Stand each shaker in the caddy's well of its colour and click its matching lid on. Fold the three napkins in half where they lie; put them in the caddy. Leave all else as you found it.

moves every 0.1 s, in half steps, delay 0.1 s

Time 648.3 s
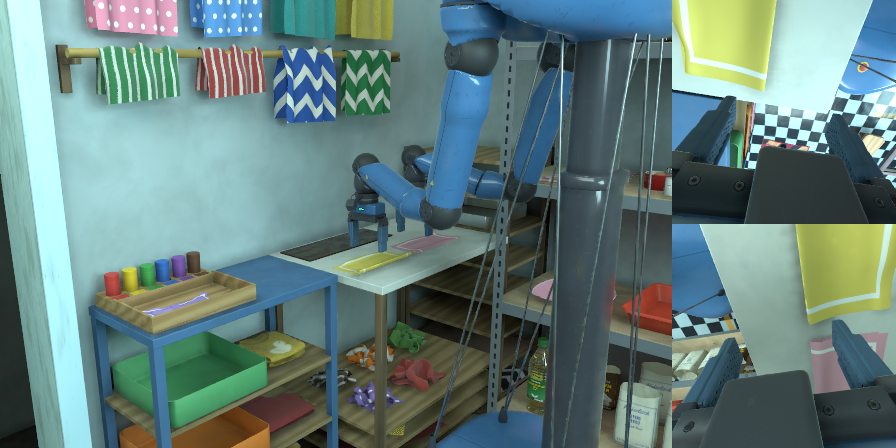C514 R561628721503600498428504569094e629585687 L524628683502600498573497432094e563585617

hold
hold
hold
hold
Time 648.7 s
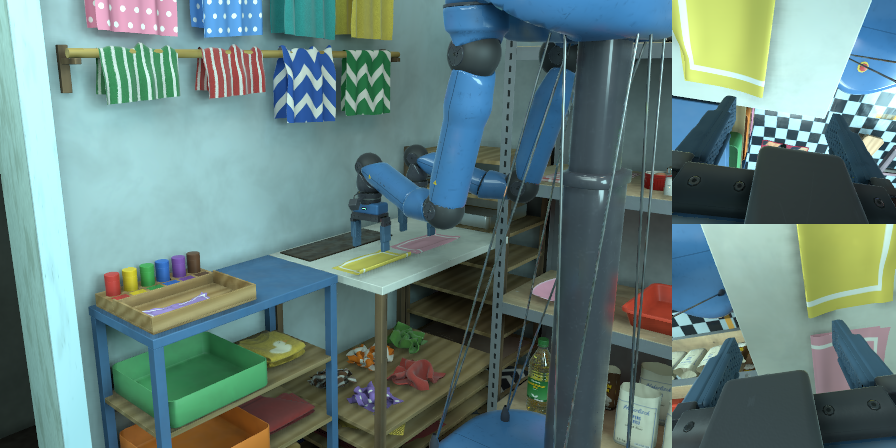C514 R562628722503600498428504569094e631585688 L525628684502600498573497432094e564585618

hold
R498514504 L501512503
R494530504 L500526504
R494540504 L499538502
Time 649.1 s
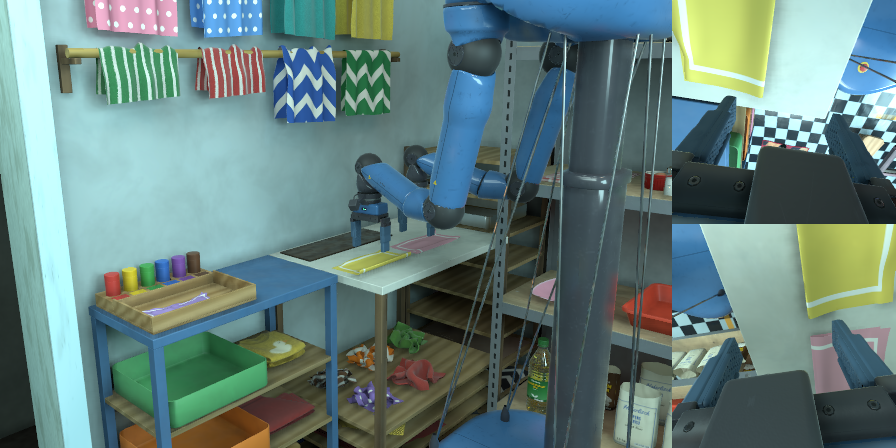C514 R562629723503600498428504569094e630585688 L525629684502600498573497432094e564585618

R495544502 L498544504
R497548501 L499548502
R499546502 L499546502
R499540502 L500540500
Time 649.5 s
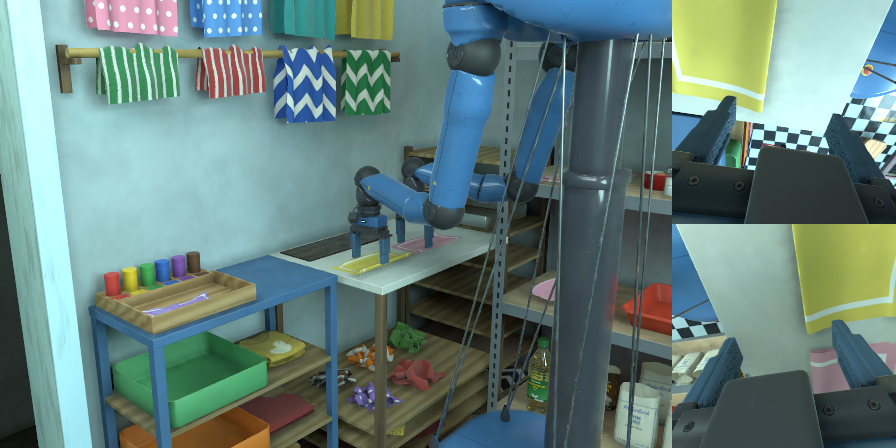C514 R561639723503600498428504569094e630585688 L524639684503600498573497432094e564585617

R500532500 L499532502
R500524500 L500524500
R500518500 L500518500
R500514500 L500514500
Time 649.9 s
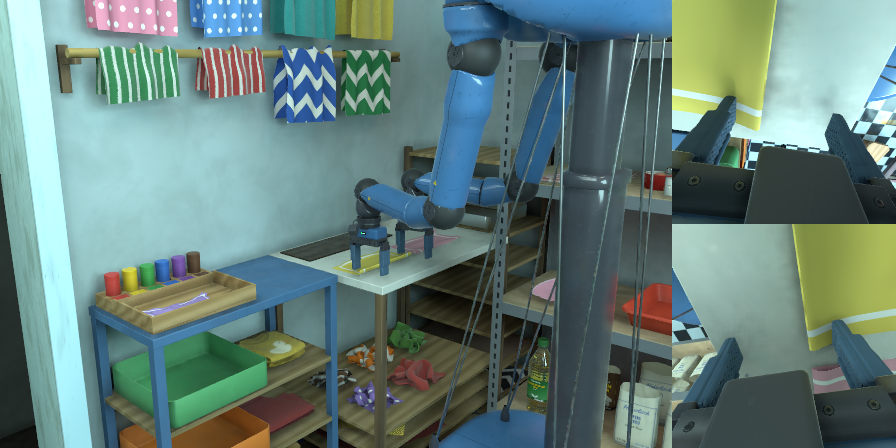C514 R561646724503600498428504569094e630585688 L524646685503600498573497432094e564585617

R500510500 L500510500
R500506500 L500506500
R501508498 L501506498
R503506499 L501506498498502499500
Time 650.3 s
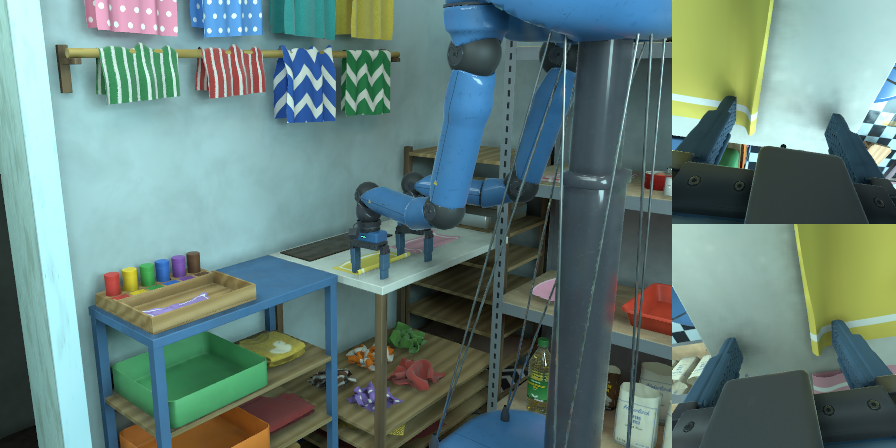C514 R561648724502600498428503569094e630585688 L524649685502600498573497432093e564585617

R504506495 L502506496
R507506494 L505506493
R512506492 L509506489
R516506487 L513504486
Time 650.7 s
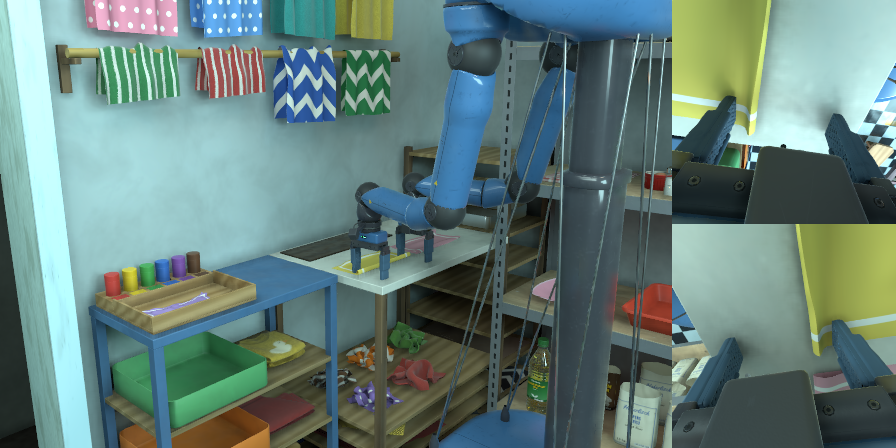C514 R561649723502600499428502569094e631585688 L524649684501600499572498431094e565585617

R517506486 L516504483
R517506486 L516504483
R520506485 L516504483
R520506485 L516504483
